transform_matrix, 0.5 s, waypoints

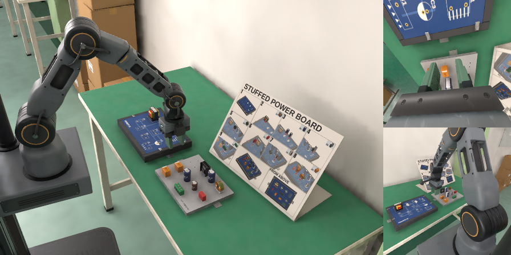R 490 -54 893, 1 1 -100, 99 13 1, 36. Base. Camera 132 -1048 1703, 32 75 -58, 92 -38 1
matrix: -0.129 0.992 0.010 0.490 0.992 0.129 0.011 -0.054 0.010 0.011 -1.000 0.893; gripper: 0.036
base: 0.000 0.000 0.000

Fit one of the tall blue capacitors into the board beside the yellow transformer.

matrix: -0.129 0.992 0.010 0.489 0.992 0.129 -0.002 -0.178 -0.003 0.009 -1.000 0.877
